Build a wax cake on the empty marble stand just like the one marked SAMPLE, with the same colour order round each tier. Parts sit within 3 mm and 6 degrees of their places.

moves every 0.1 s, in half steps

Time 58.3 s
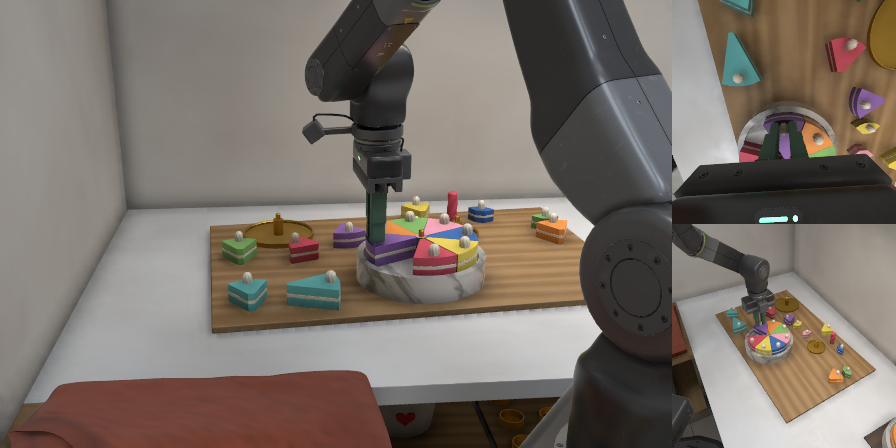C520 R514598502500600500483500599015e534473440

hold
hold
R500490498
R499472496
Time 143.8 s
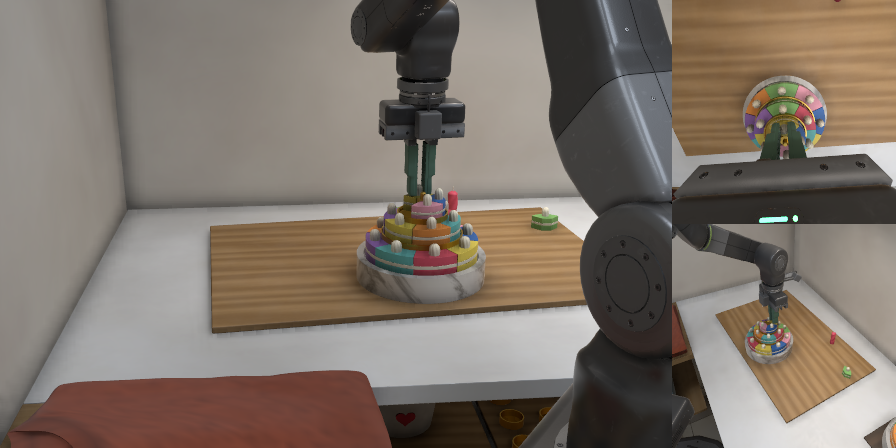C520 R529584510500600500599500517010e544469439

hold
R501498498502500500516
hold
hold
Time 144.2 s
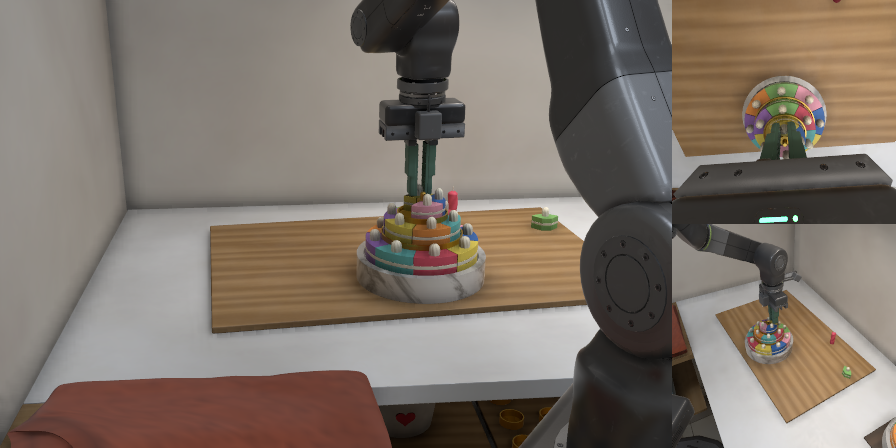C520 R529584510500600500599500517010e544469438

hold
hold
hold
hold
R500484498
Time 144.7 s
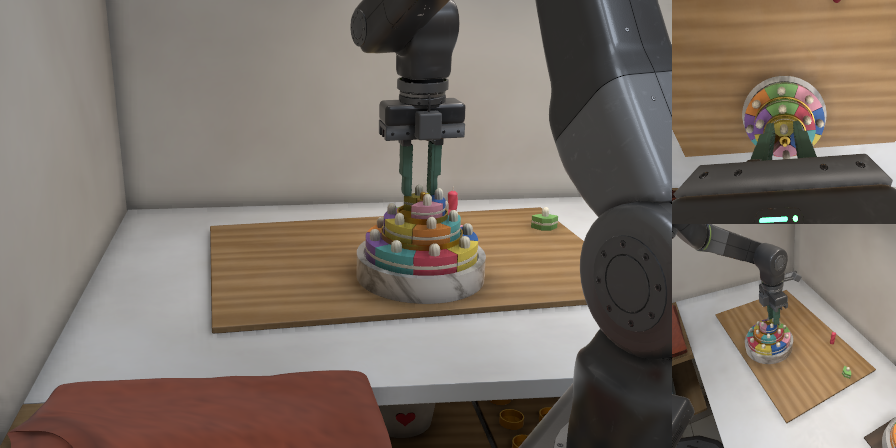C520 R529584510500600500599500517026e544469438

R501466498
R510450506
R522444515500502500500
R542462531500504500500
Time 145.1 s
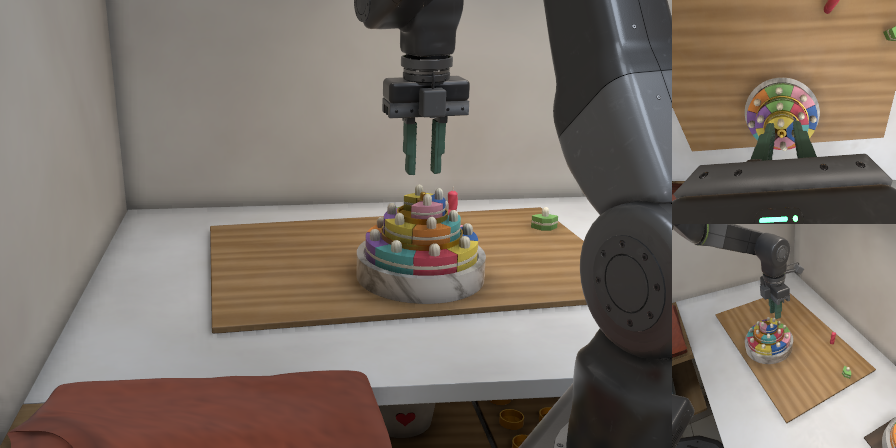C520 R531575512500600500599500516026e547467435

R559490544500506500500
R577518556500508500500
R587532566500508500500
R590540570500510500500
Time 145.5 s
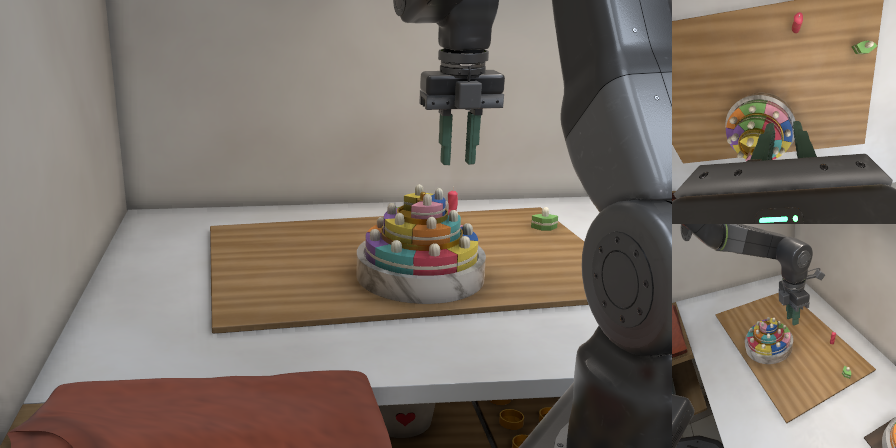C520 R547577524500600500599500511026e552471444

R590542570502510500500
R590542570502508500500
R592540569502508500500
R592542569502510500500
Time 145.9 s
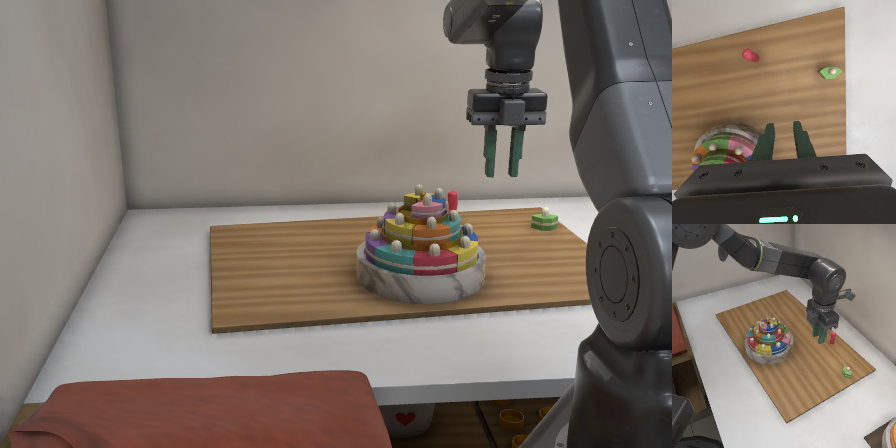C520 R566587539500600500600500505026e559481459

R590542570502510500500
R580542562500508500500
R569540552500506500500
R549534534501506498500
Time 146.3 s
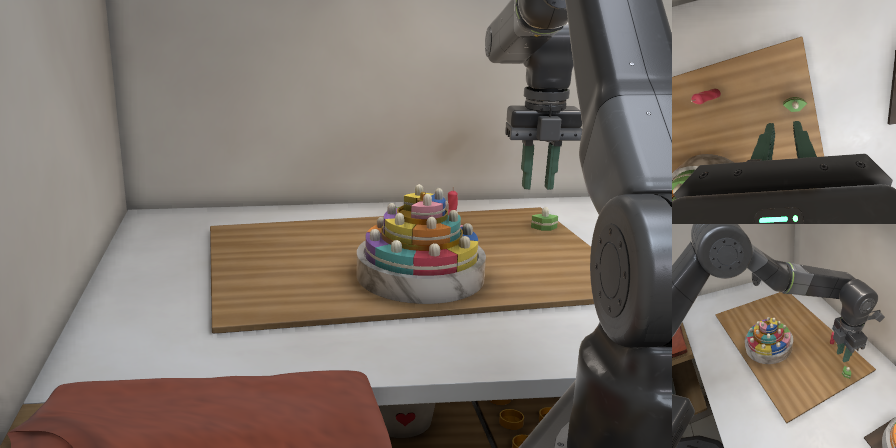C520 R584596552499600499600501499026e568495472

R529528520
R510518508
hold
hold
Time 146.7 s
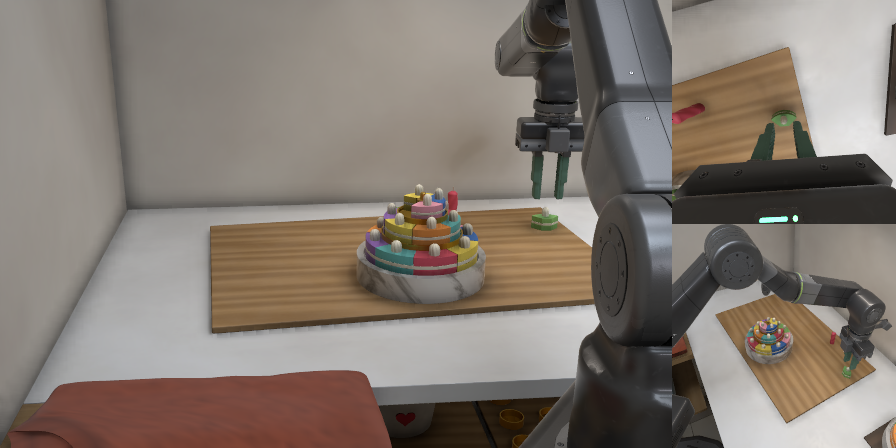C520 R588601555500600500600500497026e570499475

hold
hold
R501514498
R501528498
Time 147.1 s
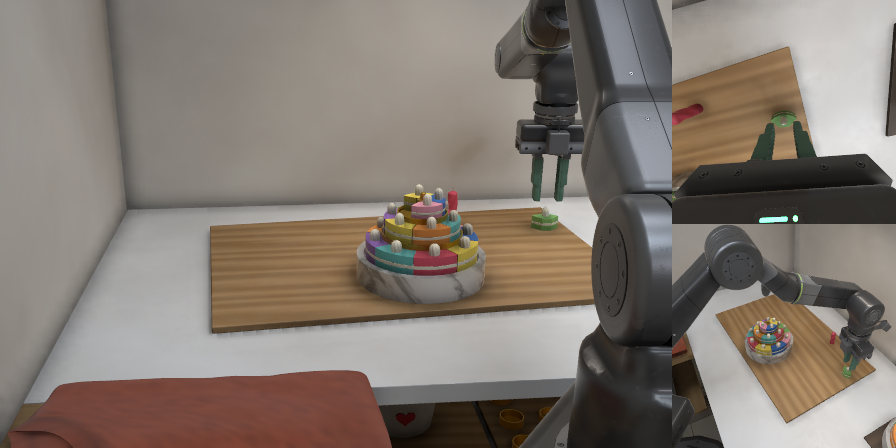C520 R588603555500600500600500497026e570499475

R500536500
R500530500500498502474
R500518498
hold
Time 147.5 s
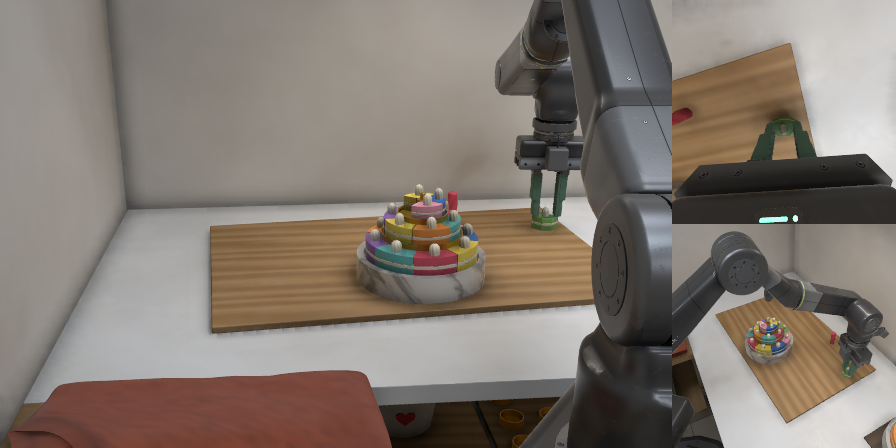C520 R588608556500600500600500498026e570503477

hold
hold
hold
R500494498
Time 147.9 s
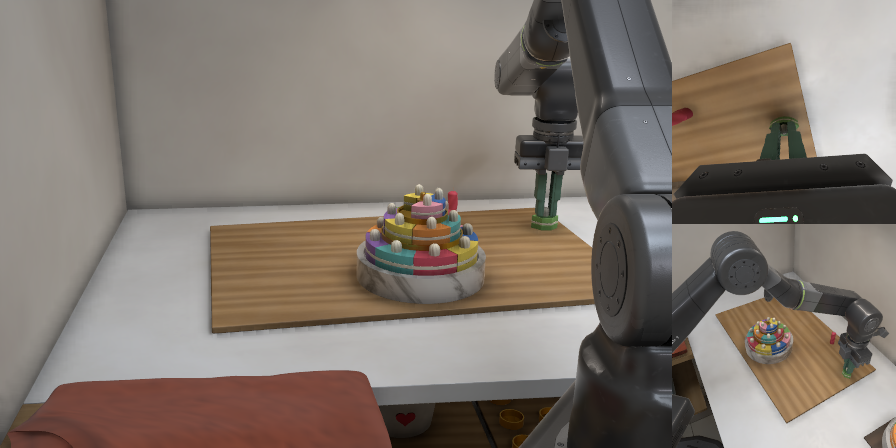C520 R588608556500600500600500498010e570503477

R497480495500498500500
R489462488500492500500
R471448474500478500500
R453444457500462500500
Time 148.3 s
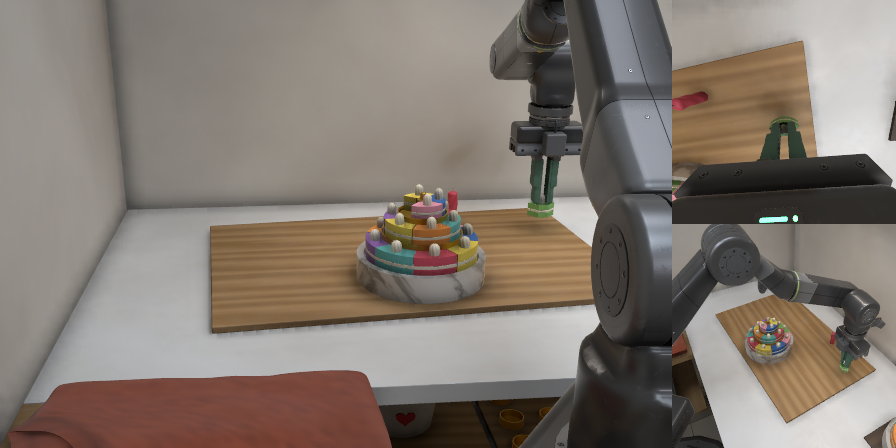C520 R583600552500600500600500509010e568498474

R431446440500444500500
R417448427500434500500
R410448422500428500500
R410448420500426500500
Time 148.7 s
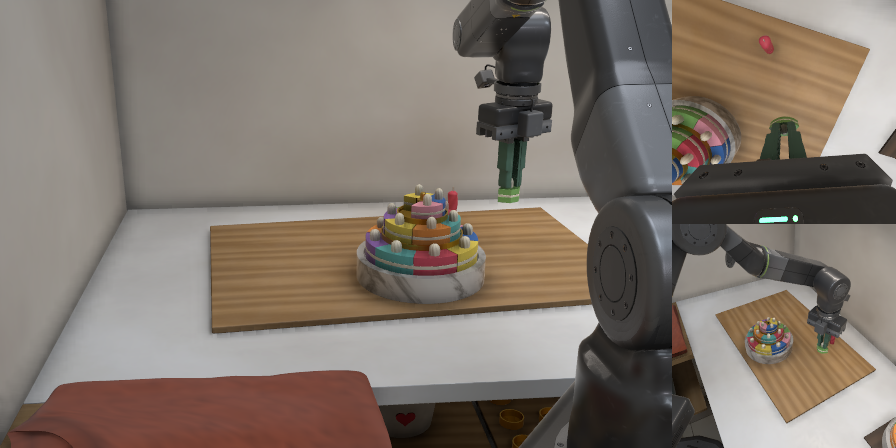C520 R566589538500600500583500555010e560483461

R408450421500426500500
R408450421498426500500
R408450423498426500500
R410450422500428500500
